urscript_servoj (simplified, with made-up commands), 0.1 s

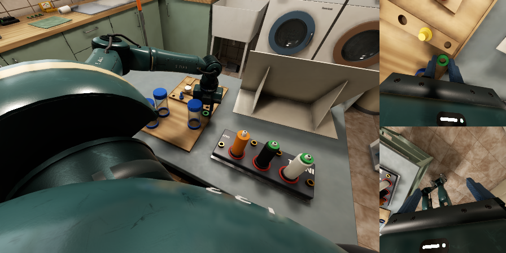R joints 0 122 12 124 -58 81 -123, 327 -336 294, 1 -1 -100, -38 -92 1, 110. L joints 71 65 -88 89 -98 75 -118, 460 398 29, 0 0 -100, 60 -80 0, 28. Torso joints 431. Base. Head 50 49. Camera 80 59 516, 42 50 -76, 76 -65 0
right: servoj([0.0002, 2.1325, 0.2128, 2.1573, -1.0057, 1.4220, -2.1416])
right: rq_move(0)
left: servoj([1.2418, 1.1348, -1.5370, 1.5561, -1.7088, 1.3102, -2.0582])
left: rq_move(189)
set_torso([0.431])
set_base([0.000, 0.000, 0.0000])
set_head([0.8655, 0.8593])

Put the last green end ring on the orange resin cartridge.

left: servoj([1.2924, 1.1536, -1.5090, 1.6006, -1.6903, 1.3870, -2.0495])
left: rq_move(195)
set_head([0.8628, 0.8591])
